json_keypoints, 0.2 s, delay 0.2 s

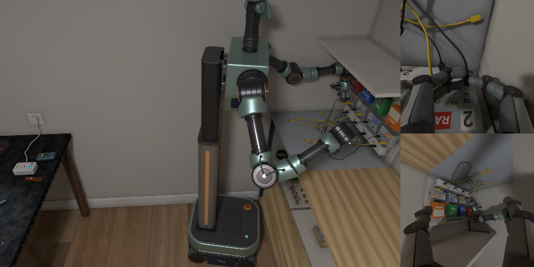R 476 -177 286, 30 76 -58, -93 36 0, 126, tips 0 -75 146, 12 74 147, -12 74 147. L 654 454 109, 15 12 -98, -24 97 8, 4, tips 0 11 129, 12 -9 131, -12 -12 132. Base. Camera 27 -1312 1096, -12 79 -60, 99 14 0
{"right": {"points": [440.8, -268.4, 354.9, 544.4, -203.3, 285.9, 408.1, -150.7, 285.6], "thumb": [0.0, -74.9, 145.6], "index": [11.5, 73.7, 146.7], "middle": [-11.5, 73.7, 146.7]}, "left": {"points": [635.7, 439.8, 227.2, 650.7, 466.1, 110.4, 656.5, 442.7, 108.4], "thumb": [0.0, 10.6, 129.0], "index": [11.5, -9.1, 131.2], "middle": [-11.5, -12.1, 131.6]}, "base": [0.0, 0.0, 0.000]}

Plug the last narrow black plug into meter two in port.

{"right": {"points": [440.8, -268.3, 354.8, 544.4, -203.1, 285.8, 408.2, -150.5, 285.6], "index": [11.5, 73.6, 146.8], "middle": [-11.5, 73.6, 146.8]}, "left": {"points": [634.2, 440.7, 230.5, 654.1, 465.6, 114.4, 659.0, 446.3, 112.8], "thumb": [0.0, -8.1, 114.8], "index": [11.5, 7.1, 120.0], "middle": [-11.5, 7.0, 119.4]}, "base": [0.0, -0.1, 0.000]}
